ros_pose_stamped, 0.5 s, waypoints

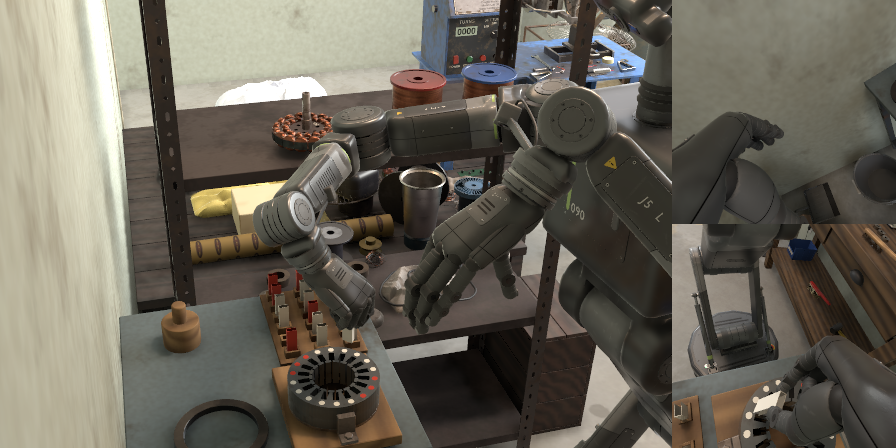R 416 -128 147, -8 -28 -96, -69 71 -15, 5, tips 15 32 124, 16 60 125, 6 45 63, -10 43 56, -22 42 51. L 424 240 431, 0 0 -100, -100 0 0, 96, tips 15 12 123, 21 -106 124, 4 -106 125, -13 -107 122, -28 -104 102. Camera 806 901 964, -29 -81 -50, -94 34 0
right_pose: {position: {x: 0.4158, y: -0.1277, z: 0.1474}, orientation: {x: 0.361, y: -0.921, z: 0.115, w: 0.089}}
right_gripper: {position: 0.0054}
right_thumb: {thumb_x: 0.0150, thumb_y: 0.0320, thumb_z: 0.1240}
right_index: {index_x: 0.0157, index_y: 0.0598, index_z: 0.1246}
right_middle: {middle_x: 0.0064, middle_y: 0.0450, middle_z: 0.0629}
right_ring: {ring_x: -0.0099, ring_y: 0.0431, ring_z: 0.0559}
right_little: {little_x: -0.0216, little_y: 0.0416, little_z: 0.0507}
left_pose: {position: {x: 0.4241, y: 0.2395, z: 0.4314}, orientation: {x: 0.707, y: -0.707, z: -0.001, w: 0.000}}
left_gripper: {position: 0.0960}
left_thumb: {thumb_x: 0.0151, thumb_y: 0.0120, thumb_z: 0.1231}
left_index: {index_x: 0.0211, index_y: -0.1057, index_z: 0.1242}
left_middle: {middle_x: 0.0040, middle_y: -0.1062, middle_z: 0.1253}
left_ring: {ring_x: -0.0125, ring_y: -0.1069, ring_z: 0.1216}
left_little: {little_x: -0.0281, little_y: -0.1044, little_z: 0.1022}

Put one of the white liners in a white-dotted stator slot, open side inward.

right_pose: {position: {x: 0.3972, y: -0.0782, z: 0.1306}, orientation: {x: 0.664, y: -0.723, z: 0.181, w: 0.056}}
right_gripper: {position: 0.0000}
right_thumb: {thumb_x: 0.0163, thumb_y: 0.0395, thumb_z: 0.1221}
right_index: {index_x: 0.0173, index_y: 0.0531, index_z: 0.1224}
right_middle: {middle_x: 0.0064, middle_y: 0.0451, middle_z: 0.0629}
right_ring: {ring_x: -0.0100, ring_y: 0.0434, ring_z: 0.0557}
right_little: {little_x: -0.0210, little_y: 0.0408, little_z: 0.0514}
left_pose: {position: {x: 0.4239, y: 0.2404, z: 0.4312}, orientation: {x: 0.707, y: -0.707, z: 0.000, w: 0.000}}
